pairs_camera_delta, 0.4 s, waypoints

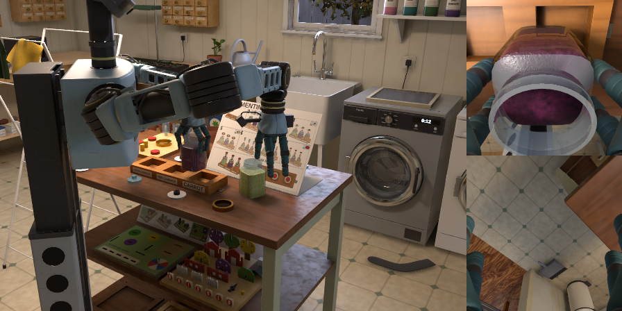R 95 17 1174, -1 94 34, -20 -33 92, 112, tips 19 -66 131, 19 66 131, -19 66 131, -19 -66 131. L -142 -31 1642, 0 94 34, 82 19 -54, 71, tips 19 43 131, 19 -45 131, -19 -44 132, -19 43 131. Base. Camera 678, 1 -94 -34

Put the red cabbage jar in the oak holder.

R: position x=-1 y=+0 z=-1 rotation rx=+0.0 ry=+0.0 rz=-0.1 | L: position x=-60 y=-11 z=+60 rotation rx=+0.1 ry=-0.2 rz=+0.5 grip=-14 thumb thumb_x=+0 thumb_y=-28 thumb_z=-5 index index_x=+0 index_y=+44 index_z=-11 middle middle_x=+0 middle_y=+43 middle_z=-11 ring ring_x=+0 ring_y=-43 ring_z=-11 | base forward=+0 left=+0 turn_left=-0.1
